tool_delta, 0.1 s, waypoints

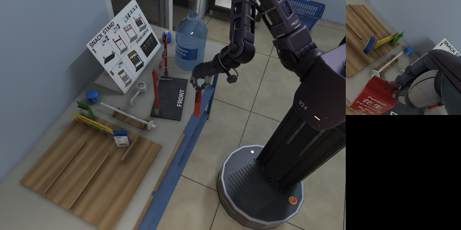R 95 646 566, -6 100 -4, -97 -5 24, 0, tips 13 33 104, 21 43 105, 6 44 105, -9 36 47, -18 35 43. Base. Camera 962, 0 82 57, 100 0 0

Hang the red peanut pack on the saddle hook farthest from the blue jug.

R448541525500500500500t502513495i498493497m499494497r500499500l500500500 B499500500
